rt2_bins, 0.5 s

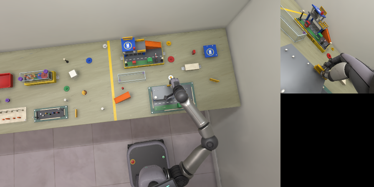R 628 -218 110, 5 3 -100, 100 -7 5, 1, tips 12 33 105, 20 46 106, 5 47 105, -9 36 48. Base. Camera 405 18 1319, 16 -2 -99, -15 -99 0

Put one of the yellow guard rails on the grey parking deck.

0 128 128 122 128 128 128 255 128 128 128 128 128 128 128 128 128 128 128 128 128 128 128
